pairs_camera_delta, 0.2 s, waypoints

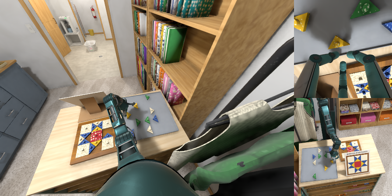R -191 127 809, -1 69 72, -51 62 -60, 23, tips 0 -20 152, 18 10 153, -17 10 153. Base. Camera 1571, 0 -69 -72

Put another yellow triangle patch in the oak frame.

position x=+24 y=-2 z=+18 rotation rx=-0.1 ry=+3.0 rz=+2.7 grip=+1 thumb thumb_x=+0 thumb_y=+0 thumb_z=+0 index index_x=-1 index_y=+0 index_z=+0 middle middle_x=+0 middle_y=+0 middle_z=+0 | base forward=+0 left=+0 turn_left=+0.0
